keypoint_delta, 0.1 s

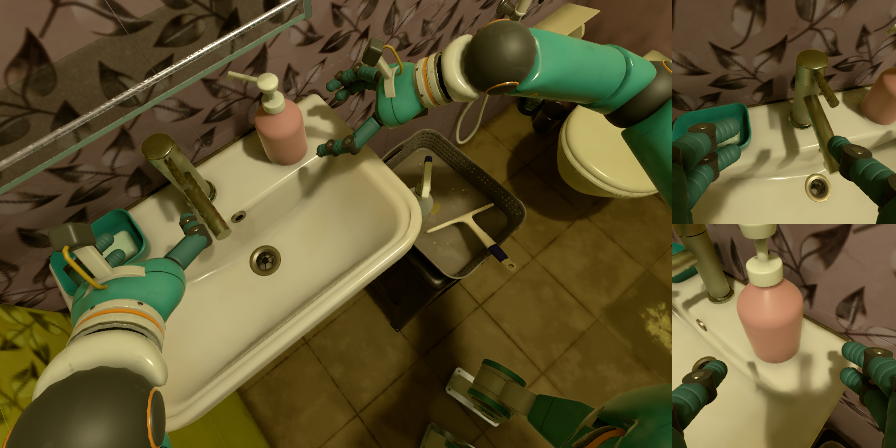R -19 433 336, -79 59 14, 18 0 98, 93, tips 0 -56 146, 12 54 147, -12 54 147. L -223 365 126, -33 61 72, 92 4 40, 71, tips 0 44 145, 12 -43 147, -12 -43 147. Camera 1360, -3 93 36, 100 3 0

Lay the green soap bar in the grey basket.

R551494510498500500505502508t500500500i500500500m500500500 L468515505480519487483515461i500500500m500500500
